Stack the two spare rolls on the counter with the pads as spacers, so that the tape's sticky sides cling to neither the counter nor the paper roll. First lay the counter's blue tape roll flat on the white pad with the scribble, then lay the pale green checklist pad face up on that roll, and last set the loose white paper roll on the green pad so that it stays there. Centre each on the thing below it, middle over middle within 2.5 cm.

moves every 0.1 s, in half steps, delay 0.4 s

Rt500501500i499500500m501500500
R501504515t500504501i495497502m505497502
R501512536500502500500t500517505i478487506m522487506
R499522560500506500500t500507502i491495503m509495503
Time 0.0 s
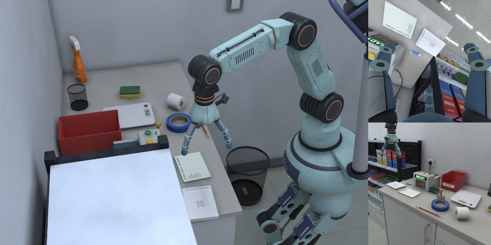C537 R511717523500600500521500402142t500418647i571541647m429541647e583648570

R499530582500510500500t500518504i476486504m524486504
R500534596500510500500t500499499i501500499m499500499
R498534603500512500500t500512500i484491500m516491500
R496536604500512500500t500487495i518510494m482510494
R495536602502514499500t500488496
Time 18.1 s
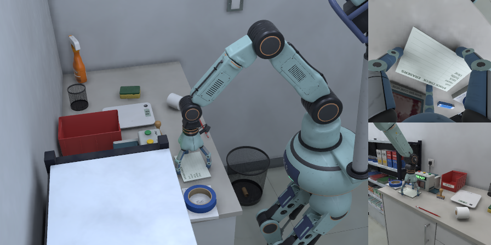C537 R500781569500600500527500404117t500434648i558533647m442532647e562659580

R513456410499508498500
R514470401499508498500
R513482399500508500500
R515492398500508500500
R515506403497506499500m514495501
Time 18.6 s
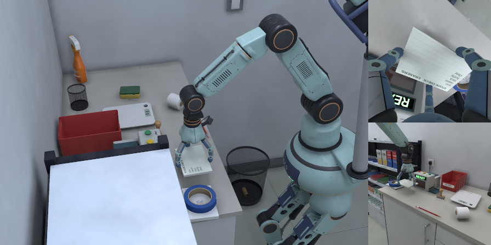C537 R502763557499600500524500403116t500434647i558532647m442532647e571653577

R510520419497506499500
R506534447
R504536471
R502528489
R501516497i485494501
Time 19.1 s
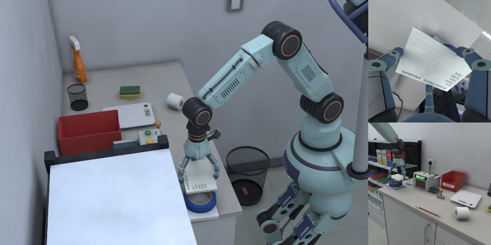C537 R506759530500600501516501401116t500434647i558532647m442532647e571655567

hold
hold
hold
R501514502
R503526501
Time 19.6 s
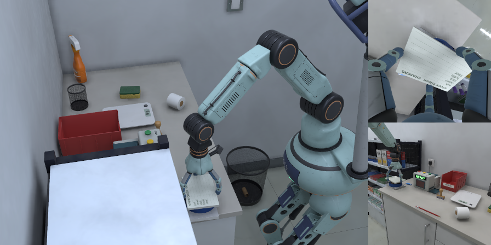C537 R507767522500600500515500401116t500434647i558532647m442532647e568659562

R502526499
R500518500
hold
R500502500
hold
hold
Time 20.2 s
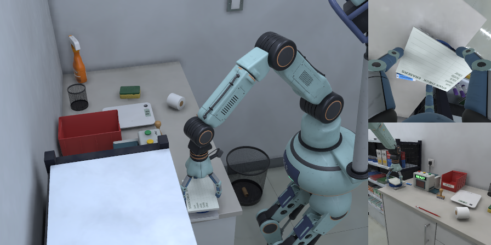C537 R507772522500600500515500401116t500435647i558533647m442533647e566661561

Rt500506501i489496501m511496501
R500500500t500502501i496499501m504499501
Rt500499500i501500500m499501500
Rt500497500i503501500m497502500
Rt500495500i504502500m496502500
Rt500490499i508505500m492505500
Ri506504500m495504500
Ri503503500
hold
R501496502t500507500i495498500m505497500
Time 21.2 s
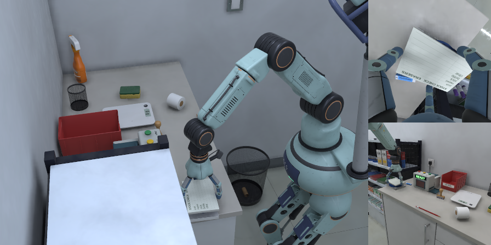C537 R507772522500600500515500401123t500432647i561534647m439534647e567661561

R503478507t500515500i490494500m510494500
R507460519501502502500t500513500i490494500m510494500
R507452547501506502500i491495500m509495500
R505454575500512504500t500503500i497498500m504498500
R501468594500518506500t500503500i496498500m504498500
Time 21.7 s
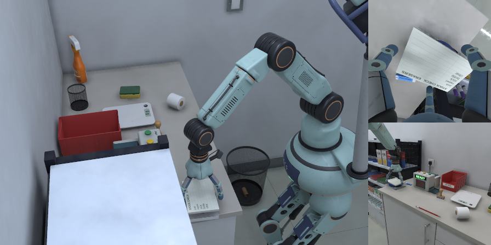C537 R507772522500600500515500401135t500424646i566538647m434538647e567660561

R499480605501524508500t500495500i497498500m503498500
R496490608501526508500t500500501i491495500m509495500
R494494609501528508500t500499500i499500500m501499500
R495496611502530510500t500507500i494497500m506497500
R496496608502530510500t500503500i503502500m497502500
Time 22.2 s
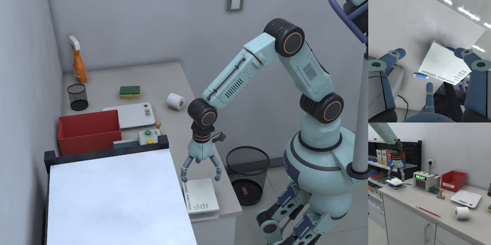C537 R508761537497600500506500400109t500439647i555531647m446531647e575652571

R493496607502532510500
R491496608502534512500t500499500
R492496610502534512500
R491496608500534513500
R489498607500534513500
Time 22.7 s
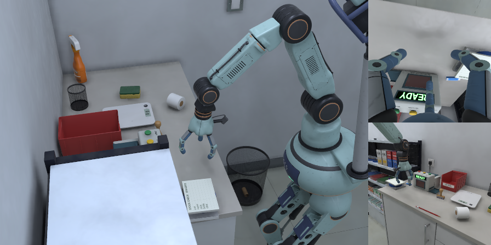C537 R507759567488599501480499402098t500441647i548528647m452528647e582646582

R487496607502534512500
R485496608502536512500
R485496608502536512500
R483496609502534512500
R483498609502532510500
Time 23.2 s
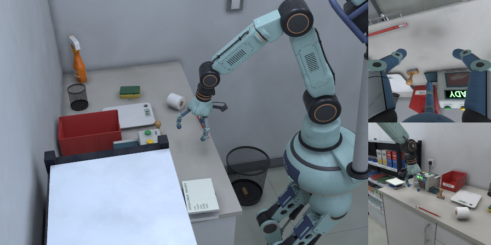C537 R504758596478597506450495413104t500440647i552530647m449530647e586644589

R482498607502530510500
R480498608502530510500
R480498606502528510500
R479500604502526510500
R476506601501524508500
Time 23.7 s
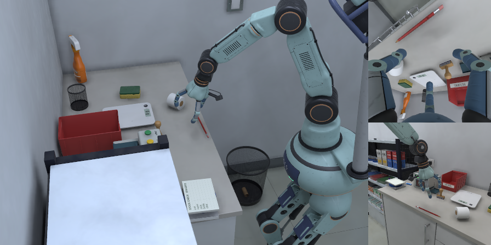C537 R500757626472595515426488433104t500440647i552530647m449530647e583645596

R472514592500520506500
R473522570502512506500
R478524544
R483520523503502501500
R488514509
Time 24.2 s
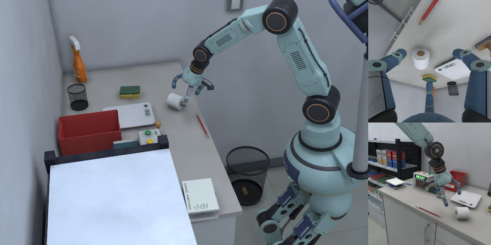C537 R495757655469592522413481454104t500440647i552530647m449530647e576650606

R494508502
hold
hold
hold
R493520503t500514500i491494500m510494500
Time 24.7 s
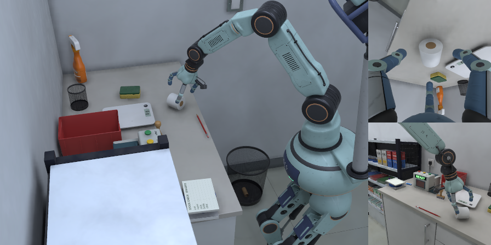C537 R489762667468591525411480459104t500440647i552530647m449530647e569656613

R484542508
R479552512500498500500i491494500m510494500
R481550511i490494500m510494500
R486536509i490494500m510494500
R491524505t500510500i490494500m509495500
R496512501t500504499i497499499m503498499
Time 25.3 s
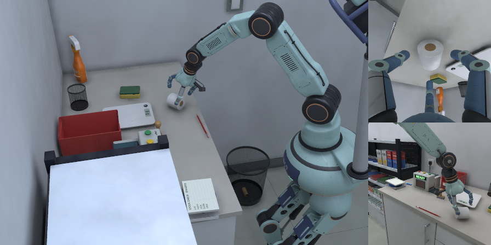C537 R487767667468591525411480459088t500450647i546526647m455526647e566658614

Rt500509499i492496498m507496498
R500500500t500511497i487492496m512493496
Ri487491496m513493496
Rt500513497i485490496m513493496
hold
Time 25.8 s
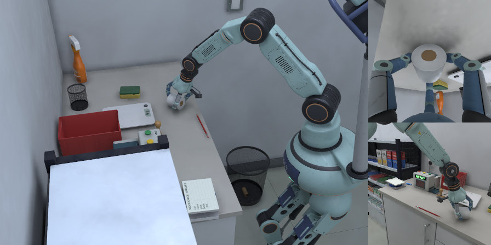C537 R484775669468591525411480458066t500457647i535521647m466519647e561664617

Rm512493497
Ri486489496
hold
hold
R501484497
R501468491500498500500
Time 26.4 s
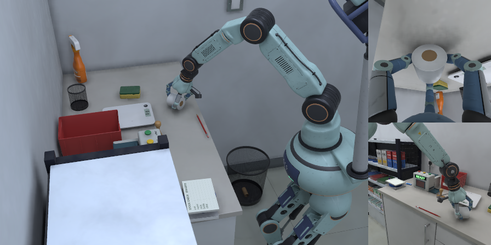C537 R484775669468591525411480458062t500459646i534520646m469518646e561664618

R505454473
R508448452500496500500
R512452425500492500500m512494497
R516466405500490500500
R517480397498488501500
R516488394497486499500
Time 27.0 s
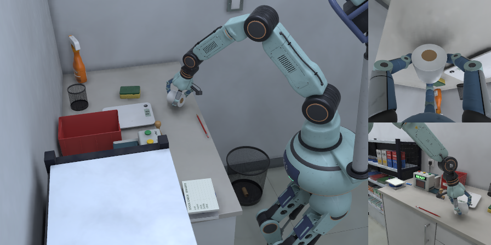C537 R485768665467591525412480457062t500459646i534520646m469518646e564661615

R516490394499486498500
R518492393499486498500
R518492395498484501500
R516492396498484501500
R516492394499484498500
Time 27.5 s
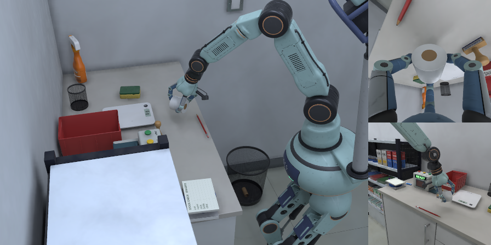C537 R489761639465591521417480448062t500459646i534520646m469519646e573651602

R518492393499482498500
R518492393500482500500
R518492393498482501500
R518492393497482499500
R516494394497482499500
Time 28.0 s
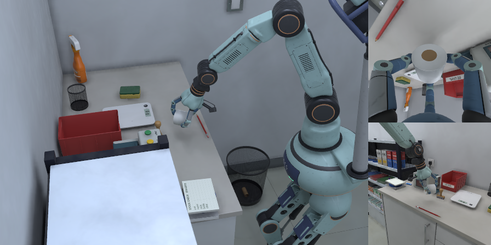C537 R493759610462591516425480437062t500459646i535520646m469519646e581646592

R516494394500482500500
R516492396500482500500
R518492395497484499500
R518492395497484499500
R516494396499484498500
